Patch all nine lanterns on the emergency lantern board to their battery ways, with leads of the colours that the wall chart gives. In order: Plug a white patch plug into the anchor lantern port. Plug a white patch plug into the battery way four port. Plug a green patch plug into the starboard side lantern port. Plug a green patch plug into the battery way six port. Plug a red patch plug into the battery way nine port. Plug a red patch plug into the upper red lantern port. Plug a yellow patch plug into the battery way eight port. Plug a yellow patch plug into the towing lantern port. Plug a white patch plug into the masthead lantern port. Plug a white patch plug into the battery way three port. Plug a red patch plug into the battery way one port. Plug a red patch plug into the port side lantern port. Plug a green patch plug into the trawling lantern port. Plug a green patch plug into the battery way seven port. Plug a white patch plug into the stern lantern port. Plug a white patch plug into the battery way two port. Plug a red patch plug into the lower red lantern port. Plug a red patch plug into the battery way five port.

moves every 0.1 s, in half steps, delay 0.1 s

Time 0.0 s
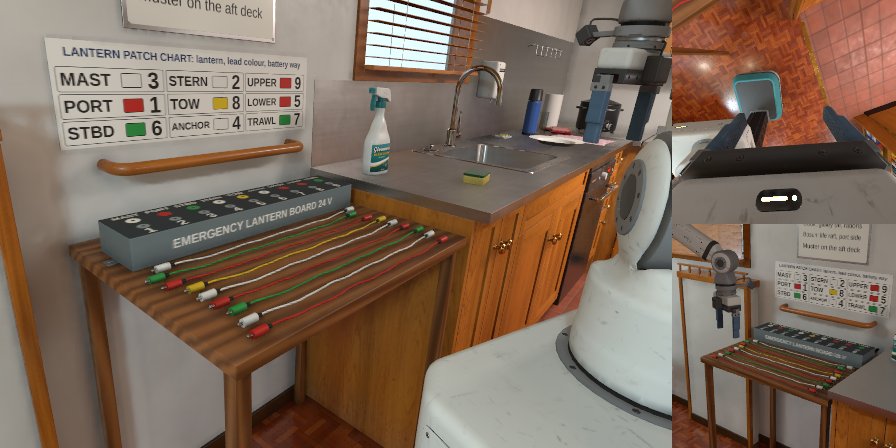C519 R609518428500600501587500549110e580420349

hold
B500500497
B500500490
B500500477
B500500463
R502500500 B500500448
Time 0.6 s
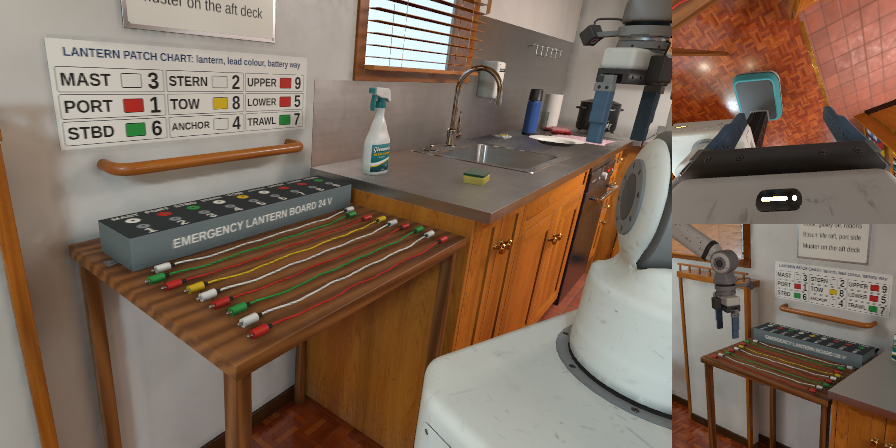C519 R611518428500600501588500548110e580420349

B500500433
R502500500 B500500421
B499500409
B500500400
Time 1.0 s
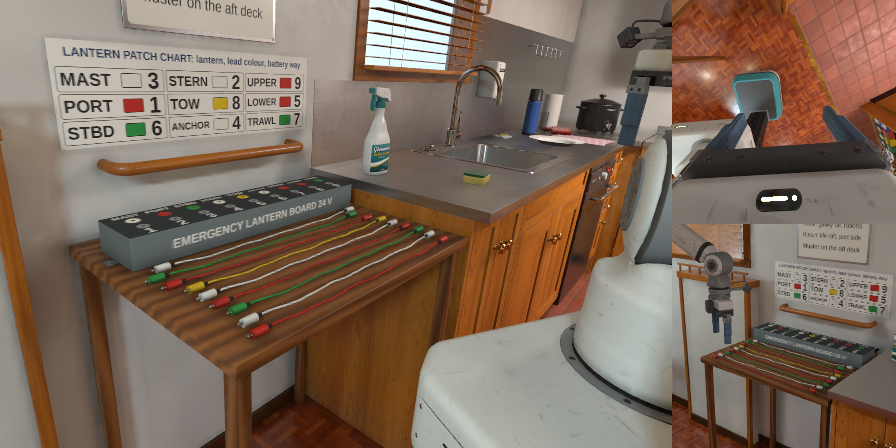C519 R626518422500600500594500534110e583420349

B501499392
R502502502 B500499385
R502500500500502500500 B499500381
B500498382
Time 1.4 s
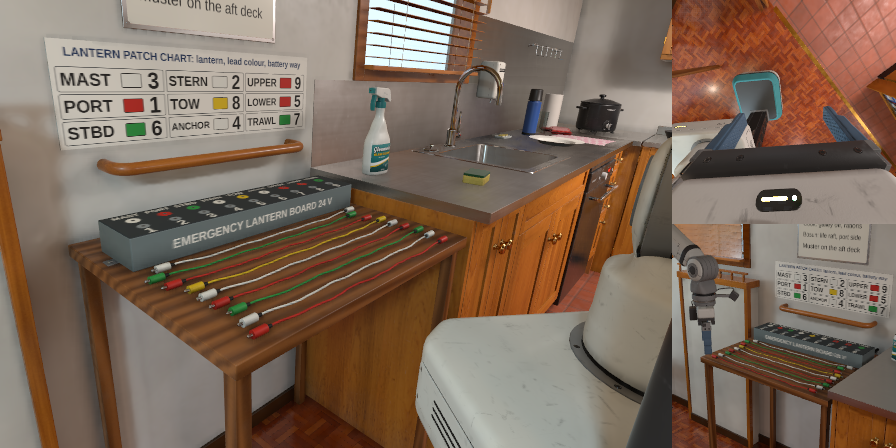C519 R644518412500600500599500515110e586420349

B503496385
B500500393
B498502400
B499497410
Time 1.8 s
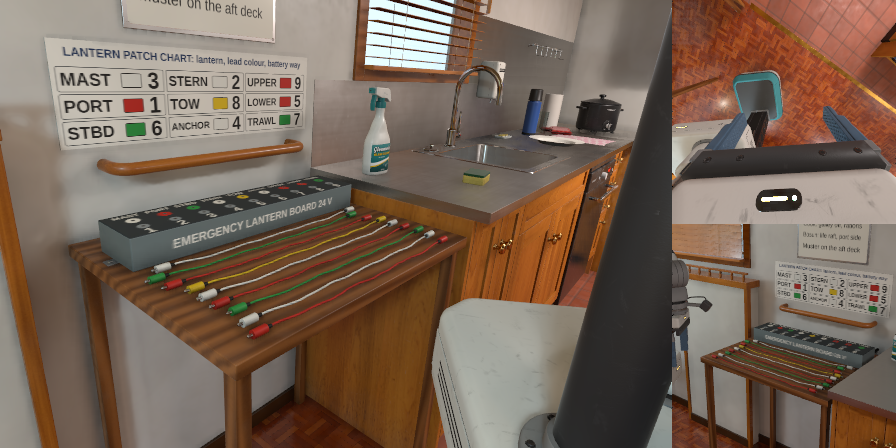C519 R663517392501600501599499486110e592420347

B499496416
B497500426
R485492492 B499498434
R498500502 B501496449
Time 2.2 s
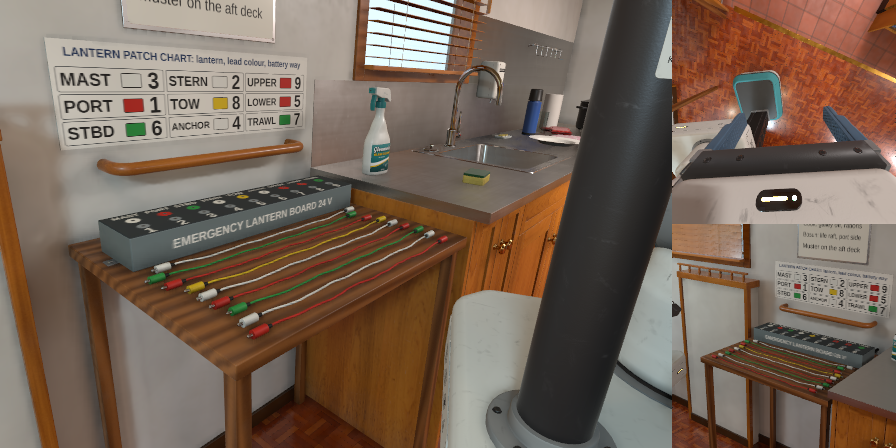C519 R672517377501600501595499470110e596419345

B500498462
R496498501500498500500 B500498474
B503497488
R503502504 B508497504
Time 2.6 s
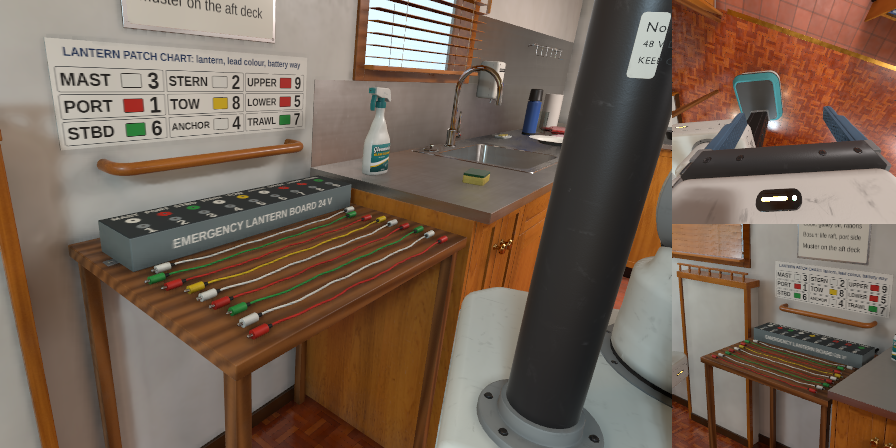C519 R676517373501600501594500465110e597420345

B515498522
B521499543
R500500502 B527500566
R502500502 B534502583
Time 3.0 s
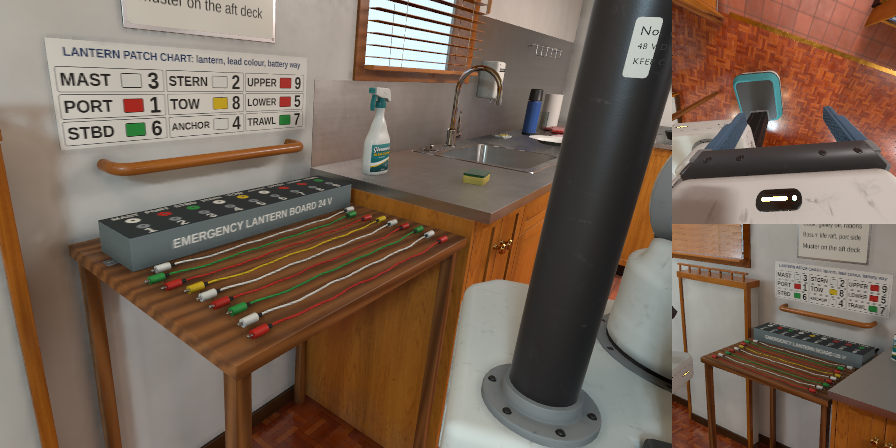C519 R678518382500600501595500468110e599420351

R499500504 B539503599
B543504611
R500500502500498500500 B545505621
B548508627
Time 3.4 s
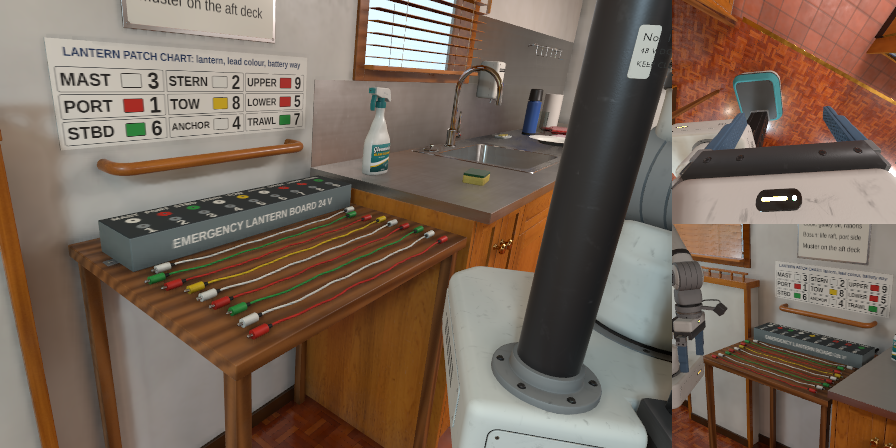C519 R672518413500600500599500484110e600420367

B548508625
R498500500 B544506620
B543511612
R496500501 B542514593
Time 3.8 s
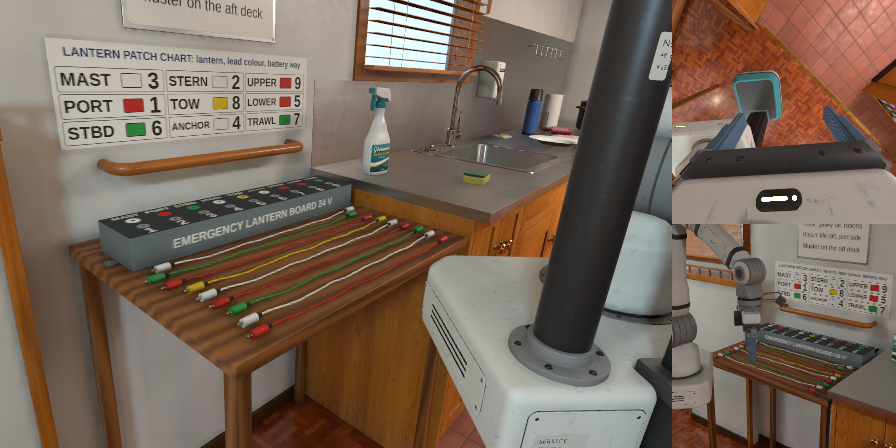C519 R651518456499600501599500515110e593420394

B533508574
R514500490 B526509559
B522515526
R487500504500502498500 B515514513
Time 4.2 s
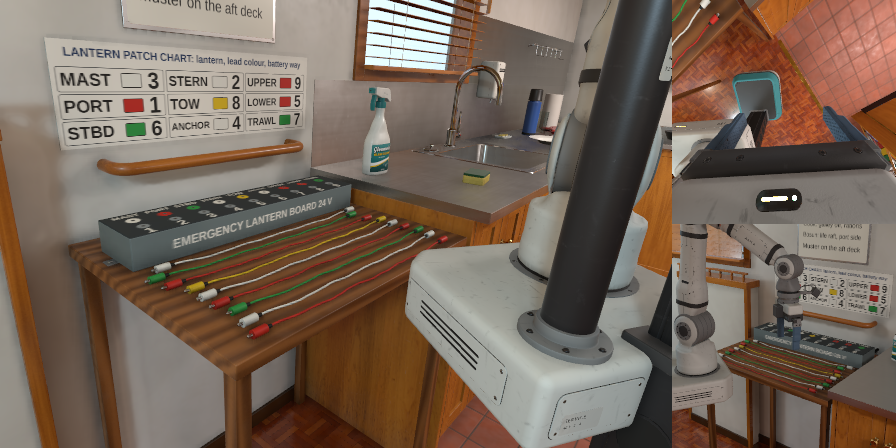C519 R631518480500600500594500534110e588420407

R504500497 B507513503
hold
hold
hold
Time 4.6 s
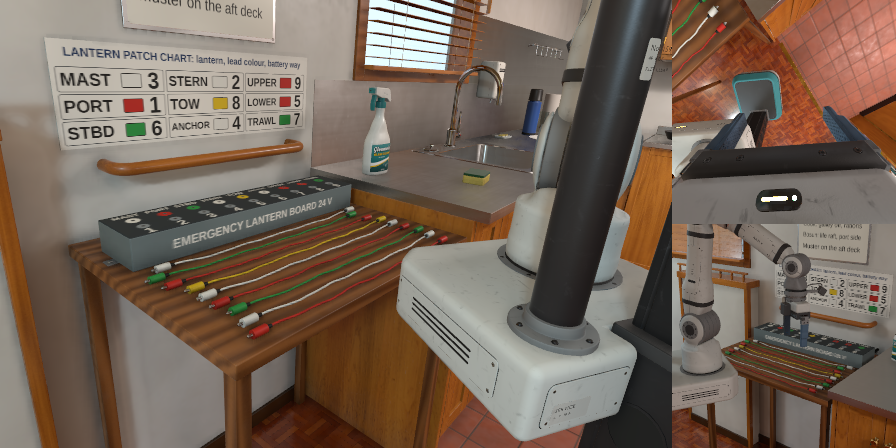C519 R629518482501600501594499534110e587420409

hold
hold
hold
hold
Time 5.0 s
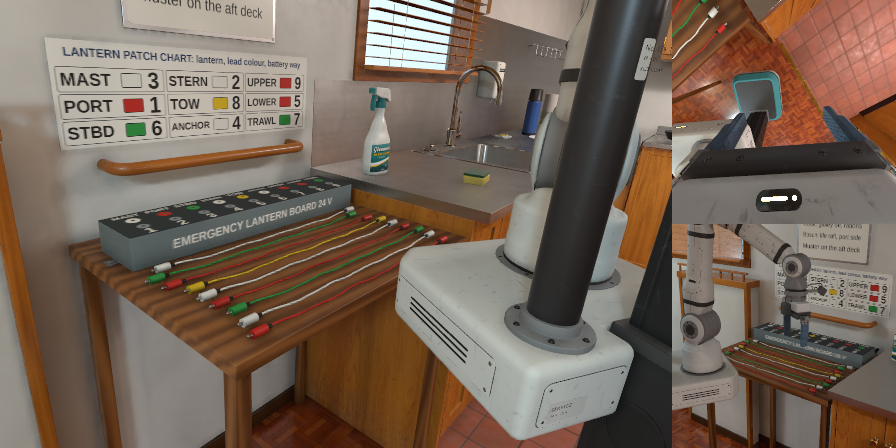C519 R630518482501600500594499534110e587420409

hold
R500502500 B500500500
R500508500e500508500
R500520502e500520500
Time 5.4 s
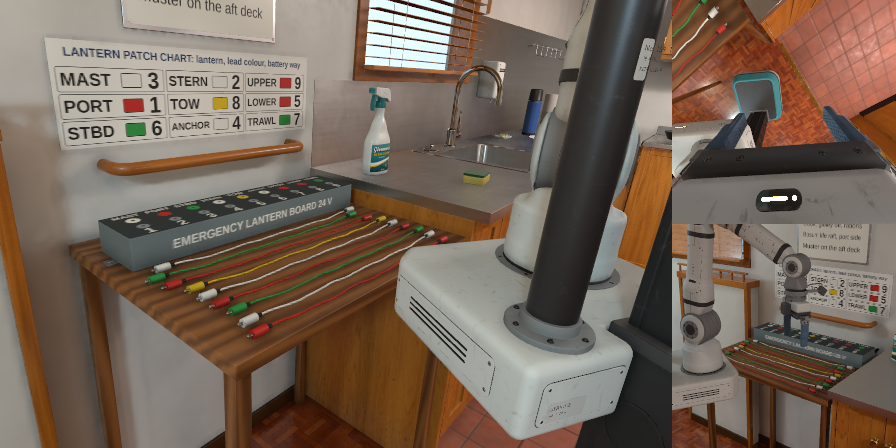C519 R630518483500600501594499534110e587420410

R500530498e500532498
R500540498e500540500
R500550500e500544502
R500552502e503544504
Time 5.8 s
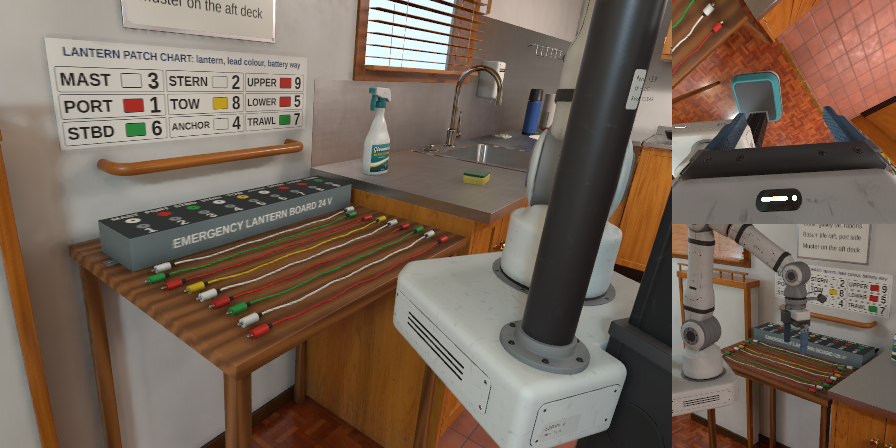C519 R630527483500600500594499534110e587428410

R500546500e500542502
R500542500e500542500
R500542500e500542500
R500542500e500542500
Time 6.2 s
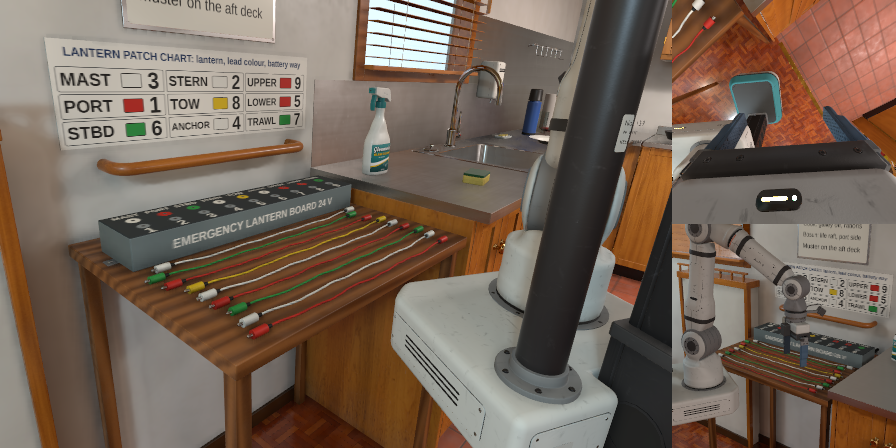C519 R630536482501600500594499534110e588435410

R500540498e500542498
R500542500e500542498
R500542500e500542500
R500540500e500542500
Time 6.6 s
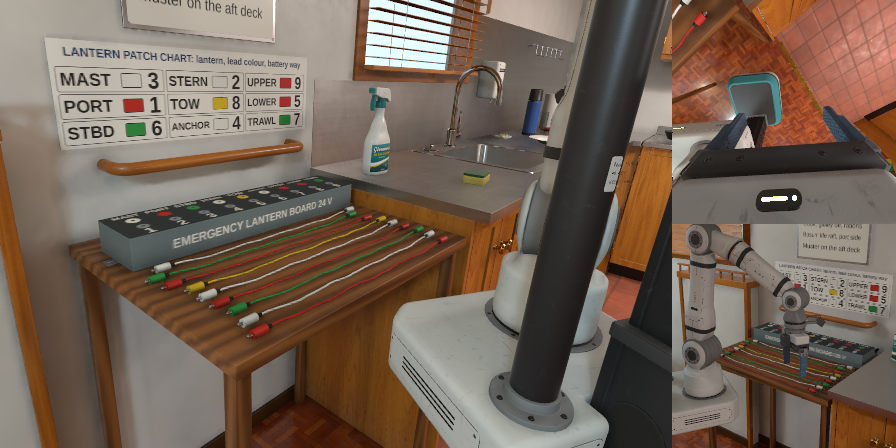C519 R630546482500600500594499534110e588446410

R500538500e500542498
R500542500e500542500
R500542500e500542500
R500542500e500542500
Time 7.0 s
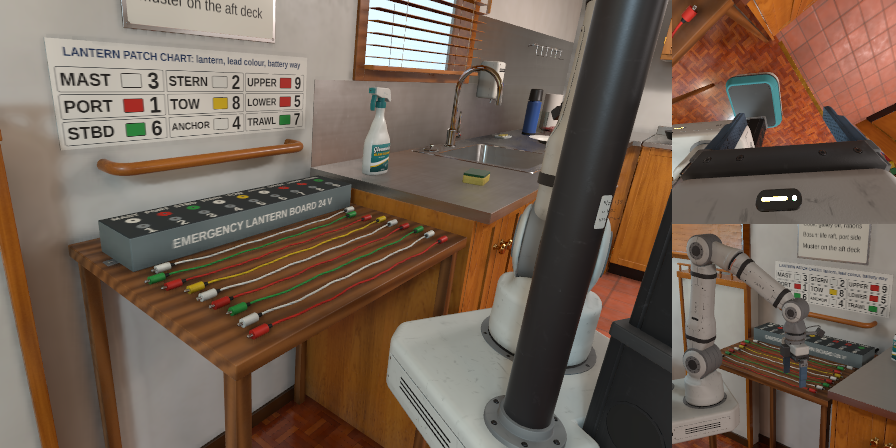C519 R630554482500600500594499534110e588452410

R500542500e500542500
R500540500e500542500
R500536500e498542498
R500528500e497542494
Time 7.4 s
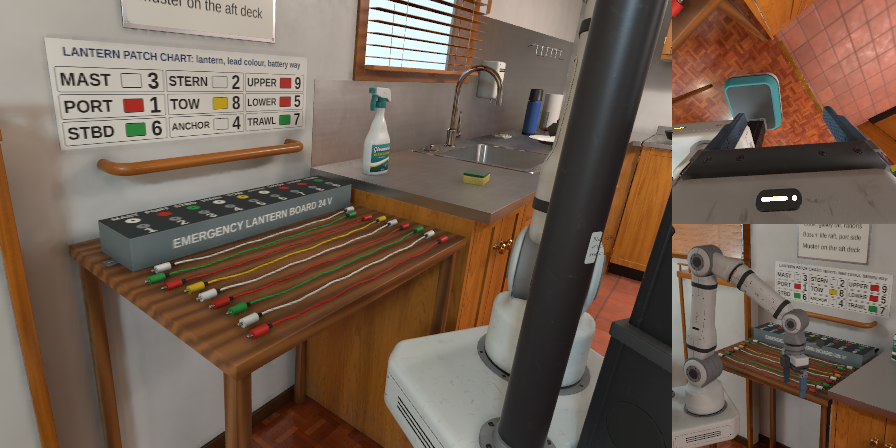C519 R630563482500600500594499534110e588463410

R500516500e497528496
hold
hold
hold
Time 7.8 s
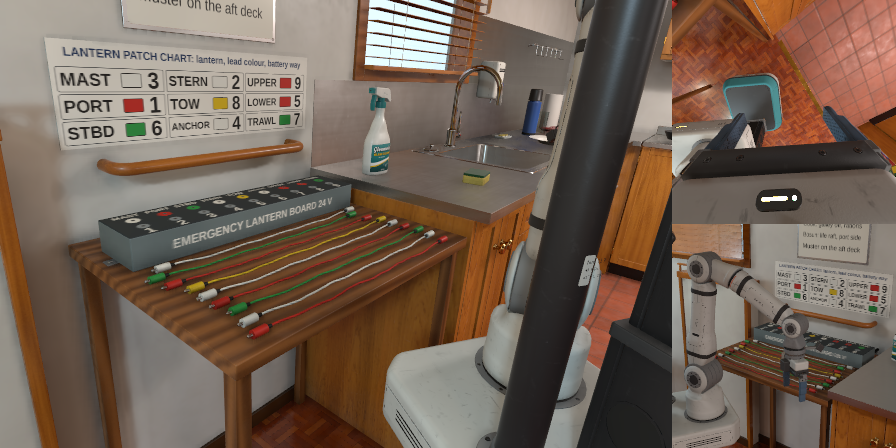C519 R630565482501600500594499534110e587467409

hold
hold
R480500511500490498460
R459500523499480496460
R439498534499472494460
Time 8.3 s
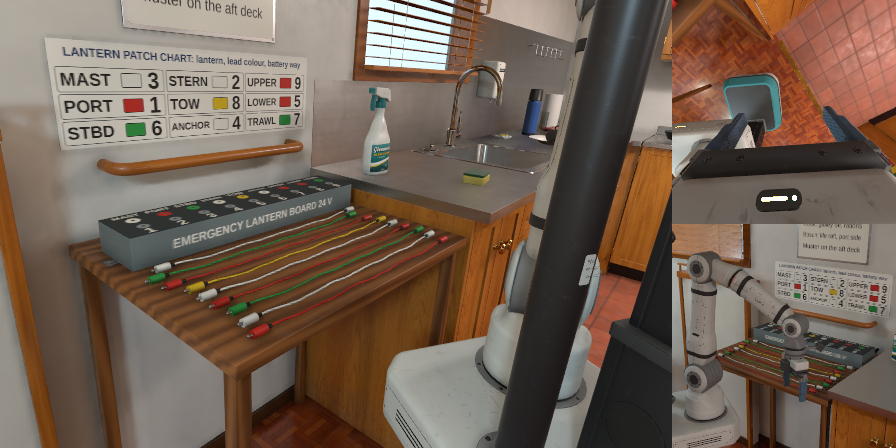C519 R628565483501600500593499536110e587467409

R430496540499466492460
R422496543499464492460
R420498544499462492460
R420498544499462494460
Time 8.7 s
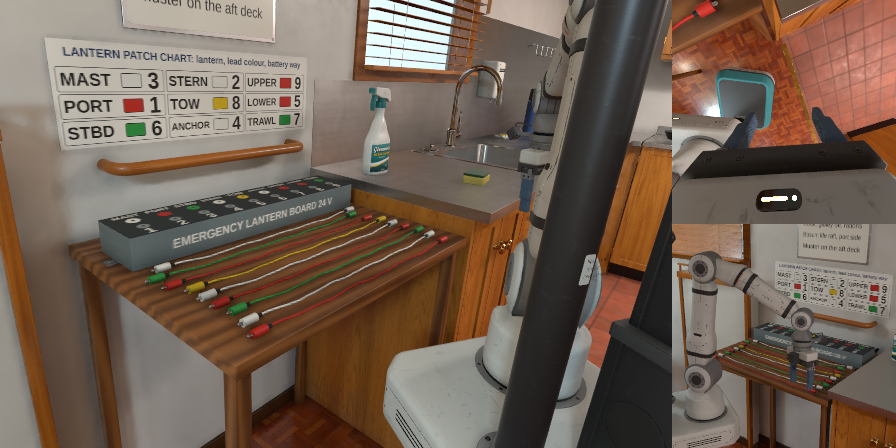C519 R614564491507600500582495557074e586467410

R420496546499462494460
R420496546499462492466
R420498546499462492500
R420496546499462494500
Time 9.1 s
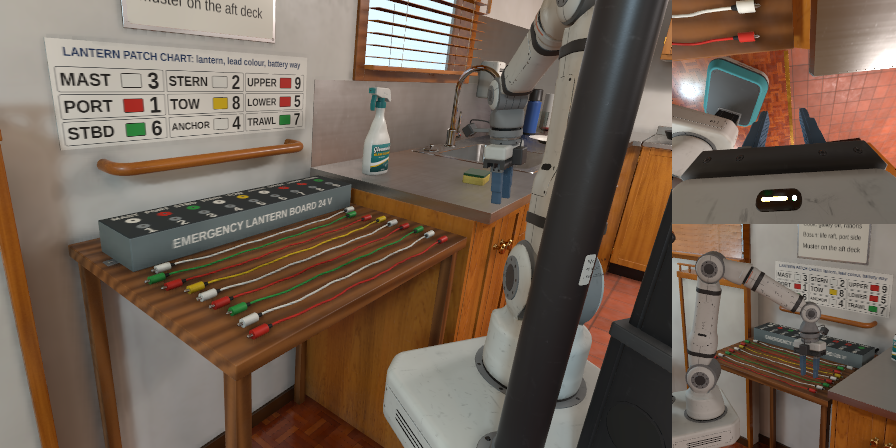C519 R597564501512599501563491577038e584467415

R420496544499462494500
R420496544499462494500
R420498546499462492500
R420498546499462492500
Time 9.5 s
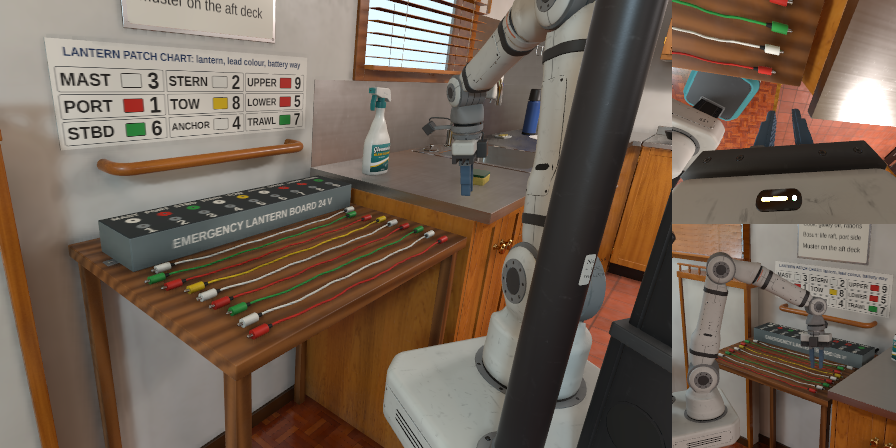C519 R578563511518598505535489593022e579469425

R418496546499462494500
R420496546499462494500
R420496546499462492500
R420498546499462492500
